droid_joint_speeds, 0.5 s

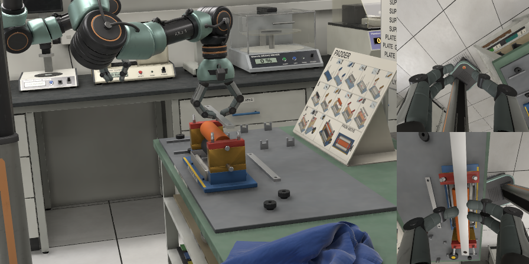R joints -12 37 114 36 -97 -148, 357 -374 994, 0 0 -100, -95 31 0, 12, tips 0 -15 129, 12 14 130, -12 14 130. L joints -5 27 115 28 -107 137, 380 330 1018, 0 0 -100, 59 -81 0, 32, tips 0 25 146, 12 -24 147, -12 -24 147. Torso joints 924. Base. Camera -440 -1730 1332, 47 85 -23, 87 -49 -5

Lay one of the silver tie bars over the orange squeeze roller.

[0.00, -0.11, -0.07, -0.11, 0.03, -0.07, 1.00, 0.000, 0.000, 0.000, 0.000, 0.000, 0.000, 0.000, 0.000, 0.000, 0.00, -0.02, 0.01, -0.03, -0.02, -0.01, 0.74, 0.000, 0.000, 0.000, 0.000, 0.000, 0.000, 0.000, 0.000, 0.000, 0.000, 0.000, 0.000, 0.000]
